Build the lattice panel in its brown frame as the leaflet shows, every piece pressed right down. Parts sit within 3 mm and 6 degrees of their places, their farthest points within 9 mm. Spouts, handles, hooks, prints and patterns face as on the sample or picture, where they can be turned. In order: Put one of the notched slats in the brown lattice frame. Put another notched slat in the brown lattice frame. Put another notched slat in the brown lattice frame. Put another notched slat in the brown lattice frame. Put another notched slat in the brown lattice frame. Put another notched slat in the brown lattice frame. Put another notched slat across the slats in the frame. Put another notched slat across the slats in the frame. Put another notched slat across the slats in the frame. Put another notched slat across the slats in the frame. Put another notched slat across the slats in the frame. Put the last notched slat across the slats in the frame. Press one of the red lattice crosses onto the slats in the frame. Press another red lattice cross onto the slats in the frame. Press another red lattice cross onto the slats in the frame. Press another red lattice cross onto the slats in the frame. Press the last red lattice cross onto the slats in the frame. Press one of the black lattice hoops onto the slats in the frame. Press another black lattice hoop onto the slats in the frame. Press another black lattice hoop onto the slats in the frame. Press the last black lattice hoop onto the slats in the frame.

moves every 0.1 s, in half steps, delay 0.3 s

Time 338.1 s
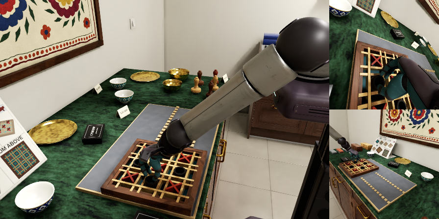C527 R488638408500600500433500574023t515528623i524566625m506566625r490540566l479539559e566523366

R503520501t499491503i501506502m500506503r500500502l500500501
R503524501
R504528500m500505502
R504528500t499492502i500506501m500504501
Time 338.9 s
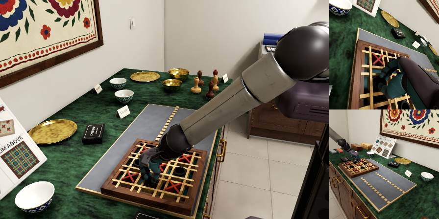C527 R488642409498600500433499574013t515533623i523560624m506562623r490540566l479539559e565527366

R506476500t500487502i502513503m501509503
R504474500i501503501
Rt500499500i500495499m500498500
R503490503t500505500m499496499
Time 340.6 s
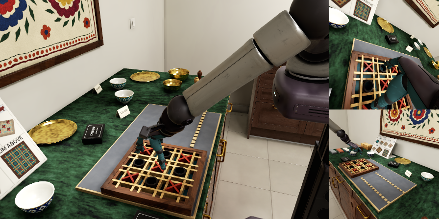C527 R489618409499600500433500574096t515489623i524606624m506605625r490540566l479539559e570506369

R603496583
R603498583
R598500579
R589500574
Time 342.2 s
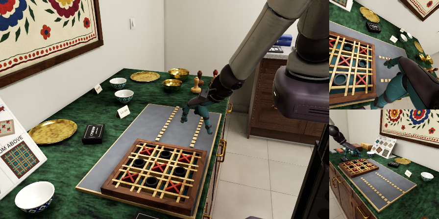C527 R528610442500600499432501573096t515488623i524606624m506606625r490540566l479539559e572485381

hold
hold
hold
hold
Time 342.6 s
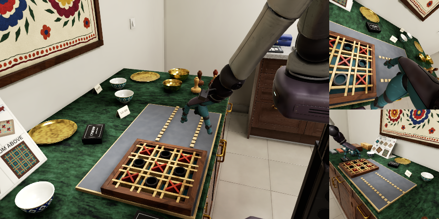C527 R528610442500600499432501573096t515488623i524606624m506606625r490540566l479539559e572485381

hold
hold
hold
hold
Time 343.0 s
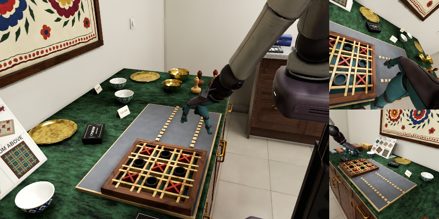C527 R528610442500600499432501573096t515488623i524606624m506606625r490540566l479539559e572485381

done
